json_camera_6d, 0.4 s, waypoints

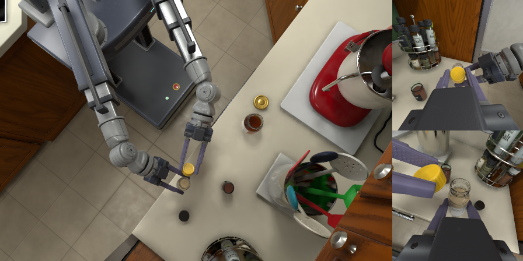R -44 182 858, 68 47 56, -38 88 -28, 42. L -23 117 788, -25 96 14, -97 -25 -7, 38. Camera 1887, 0 -16 -99
{"right": {"position": [-0.044, 0.182, 0.858], "rotation": [0.622, 0.023, -0.783, -0.383, 0.880, -0.279], "gripper": 0.042}, "left": {"position": [-0.023, 0.117, 0.788], "rotation": [0.030, 0.149, -0.988, -0.967, -0.246, -0.067], "gripper": 0.038}}

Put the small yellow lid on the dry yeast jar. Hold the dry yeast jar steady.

{"right": {"position": [-0.045, 0.181, 0.860], "rotation": [0.628, 0.024, -0.778, -0.382, 0.880, -0.282], "gripper": 0.032}, "left": {"position": [-0.029, 0.143, 0.785], "rotation": [0.038, 0.158, -0.987, -0.966, -0.246, -0.077], "gripper": 0.000}}
